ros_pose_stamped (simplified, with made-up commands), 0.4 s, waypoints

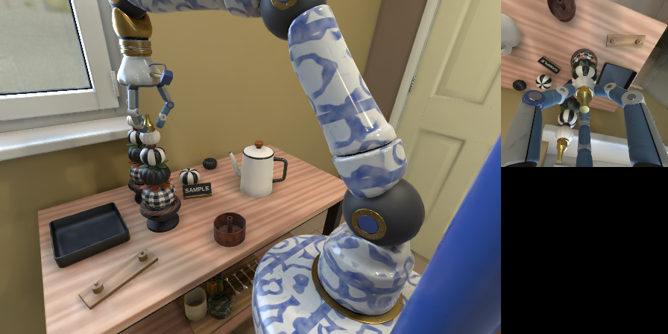R 543 194 1063, 0 1 -100, 23 97 0, 34, tips 0 -25 146, 22 13 146, -22 12 146. Base. Camera -50 359 1258, 68 -56 -47, -62 -78 4
pose: {position: {x: 0.5426, y: 0.1936, z: 1.0630}, orientation: {x: -0.114, y: -0.993, z: -0.003, w: 0.001}}
gripper: {position: 0.0342}
thumb: {thumb_x: 0.0000, thumb_y: -0.0253, thumb_z: 0.1463}
index: {index_x: 0.0218, index_y: 0.0127, index_z: 0.1463}
middle: {middle_x: -0.0215, middle_y: 0.0121, middle_z: 0.1464}
base: {forward: 0.0000, left: 0.0000, turn_left: 0.000}

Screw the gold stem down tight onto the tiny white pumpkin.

pose: {position: {x: 0.5429, y: 0.1933, z: 1.0634}, orientation: {x: 0.235, y: -0.972, z: -0.003, w: 0.000}}
gripper: {position: 0.0203}
thumb: {thumb_x: 0.0000, thumb_y: -0.0173, thumb_z: 0.1463}
index: {index_x: 0.0165, index_y: 0.0095, index_z: 0.1463}
middle: {middle_x: -0.0162, middle_y: 0.0090, middle_z: 0.1464}
base: {forward: 0.0000, left: -0.0002, turn_left: 0.000}
